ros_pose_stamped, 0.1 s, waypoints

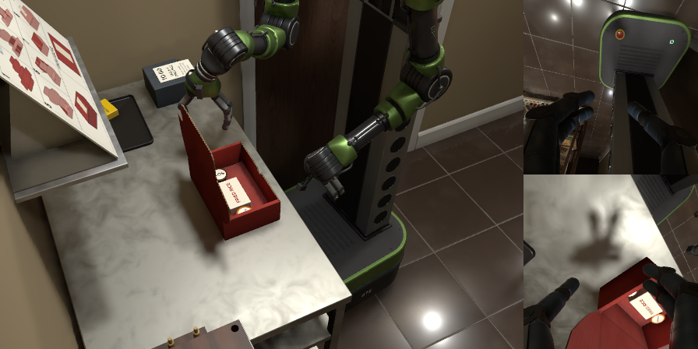R 463 -36 979, 3 9 -100, -78 63 3, 83, tips 0 -51 145, 12 50 147, -12 50 147. L 173 152 720, -40 2 -91, 2 -100 -3, 43, tips 0 31 146, 12 -29 146, -12 -30 147. Base. Camera 951 1010 2013, -36 -57 -74, -84 54 0
right_pose: {position: {x: 0.4631, y: -0.0359, z: 0.9786}, orientation: {x: -0.429, y: 0.902, z: 0.033, w: 0.033}}
right_gripper: {position: 0.0834}
right_thumb: {thumb_x: 0.0000, thumb_y: -0.0507, thumb_z: 0.1454}
right_index: {index_x: 0.0115, index_y: 0.0498, index_z: 0.1466}
right_middle: {middle_x: -0.0115, middle_y: 0.0499, middle_z: 0.1467}
left_pose: {position: {x: 0.1729, y: 0.1525, z: 0.7195}, orientation: {x: -0.978, y: -0.015, z: 0.207, w: 0.012}}
left_gripper: {position: 0.0430}
left_thumb: {thumb_x: 0.0000, thumb_y: 0.0308, thumb_z: 0.1456}
left_index: {index_x: 0.0115, index_y: -0.0291, index_z: 0.1462}
left_middle: {middle_x: -0.0115, middle_y: -0.0296, middle_z: 0.1465}
base: {forward: 0.0000, left: 0.0000, turn_left: 0.000}

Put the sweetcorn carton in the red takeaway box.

right_pose: {position: {x: 0.5052, y: -0.1425, z: 0.9732}, orientation: {x: -0.327, y: 0.944, z: 0.020, w: 0.023}}
right_gripper: {position: 0.0835}
right_thumb: {thumb_x: 0.0000, thumb_y: -0.0509, thumb_z: 0.1453}
right_index: {index_x: 0.0115, index_y: 0.0495, index_z: 0.1465}
right_middle: {middle_x: -0.0115, middle_y: 0.0496, middle_z: 0.1467}
left_pose: {position: {x: 0.1722, y: 0.1527, z: 0.7196}, orientation: {x: -0.978, y: -0.015, z: 0.207, w: 0.012}}
left_gripper: {position: 0.0434}
left_thumb: {thumb_x: 0.0000, thumb_y: 0.0303, thumb_z: 0.1451}
left_index: {index_x: 0.0115, index_y: -0.0297, index_z: 0.1457}
left_middle: {middle_x: -0.0115, middle_y: -0.0300, middle_z: 0.1460}
base: {forward: 0.0003, left: -0.0004, turn_left: 0.000}
